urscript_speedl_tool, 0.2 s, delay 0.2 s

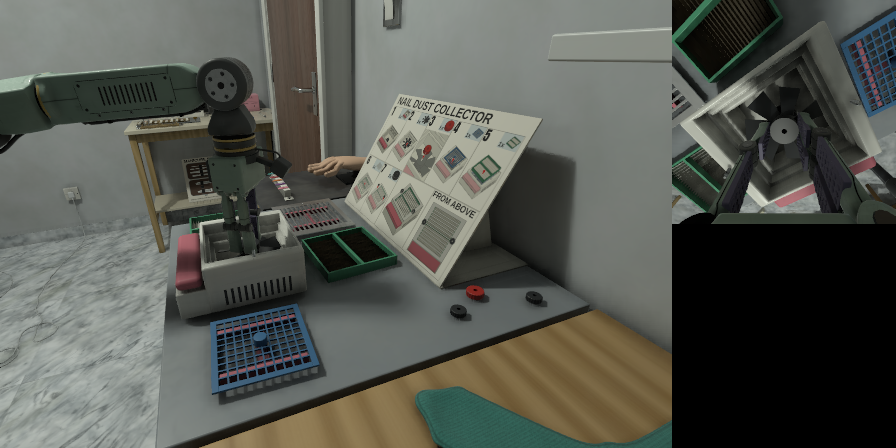R -157 282 552, 0 100 1, -22 1 -98, 34. Base. Camera 362, -1 43 90, 100 3 0

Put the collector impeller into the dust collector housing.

speedl(in_tool([0.000, 0.000, 0.004, 0.00, 0.00, 0.00]), a=5)
rq_move(209)
set_base([0.000, 0.000, 0.00])
